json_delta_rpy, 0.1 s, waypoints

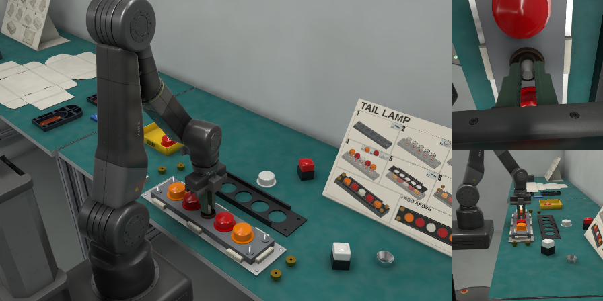R 341 -5 59, 0 0 -100, 100 -1 0, 14. Base. Camera -335 -735 902, 60 58 -55, 69 -73 -2

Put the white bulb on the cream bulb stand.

{"arm": {"position": {"x": 0.0, "y": -0.3, "z": 10.5}, "rotation": {"roll": 0.2, "pitch": 0.3, "yaw": -0.3}, "grip": 0.00}, "base": {"forward": 0.0, "left": 0.1, "turn_left": 0.0}}
